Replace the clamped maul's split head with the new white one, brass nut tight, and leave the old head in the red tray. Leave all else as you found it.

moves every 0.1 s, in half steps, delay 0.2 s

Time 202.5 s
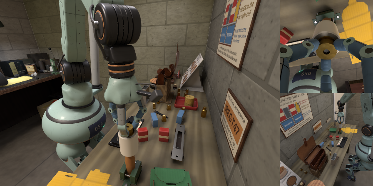C524 R489557322500600500406500466027t500479647i518511646m480510646e447449382

R498500501500592500500
R498500501500558500500
R498498501500520500500
Ri480493490m516486490
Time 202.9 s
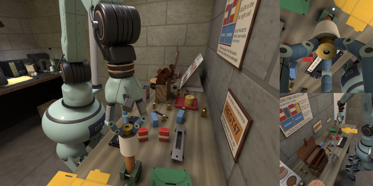C524 R489557322501600500406501535027t500479647i519510646m481512646e446449383

hold
R498500501501502502500
R498500501501520502500
R499498503500538500500
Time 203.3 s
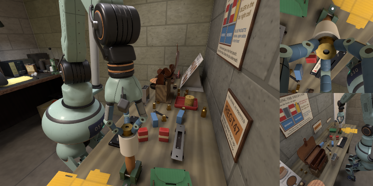C524 R489557322500600500408500539027t500479647i518511646m480510646e446449383

R499498503500546500500
R499500503500546500500
R499500503500528500500t500516492i483490490m518489490
hold
